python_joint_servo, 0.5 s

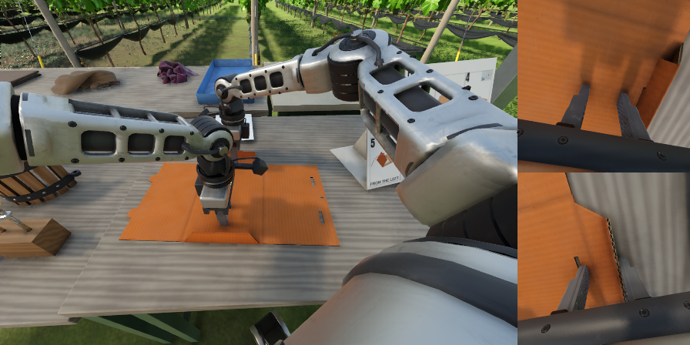R joints 99 32 -120 66 -66 74 -28, 541 -240 15, -8 6 -100, 82 -57 -10, 40. L joints 105 -13 -117 79 -67 64 -41, 373 -122 15, 0 0 -100, -82 57 0, 38. Torso joints 302. Base. Head -33 44. Camera 107 -44 399, 61 -39 -69, -54 -84 0
right.servo_j([1.735, 0.565, -2.091, 1.153, -1.160, 1.285, -0.493])
right.gripper.move(0.040)
left.servo_j([1.839, -0.232, -2.046, 1.385, -1.175, 1.115, -0.716])
left.gripper.move(0.038)
torso.move(0.302)
base.move(0.000, 0.000, 0.000)
head.move(-0.576, 0.762)

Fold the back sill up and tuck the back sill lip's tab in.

right.servo_j([1.760, 0.578, -2.090, 1.205, -1.161, 1.294, -0.458])
left.servo_j([1.813, -0.240, -2.073, 1.376, -1.190, 1.099, -0.715])
left.gripper.move(0.041)
torso.move(0.300)
head.move(-0.575, 0.762)
